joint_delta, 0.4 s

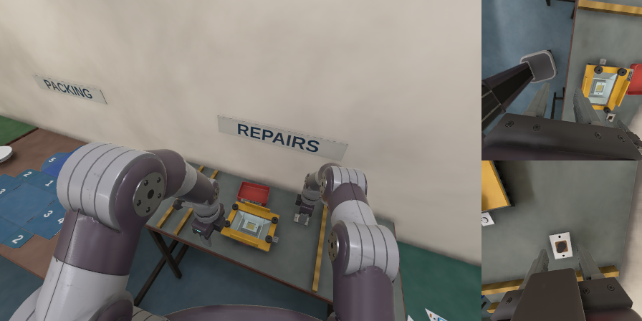R joints 8 61 23 61 0 35 -78, 546 -255 1014, 1 0 -100, 94 -34 1, 56. L joints -17 1 37 111 0 30 -98, 351 101 1202, 1 0 -100, 90 -43 1, 47. Torso joints 954. Base. Camera 26 2 1834, 72 2 -69, 3 -100 0

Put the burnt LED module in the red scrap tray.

R499543494470500493506495 B500500500
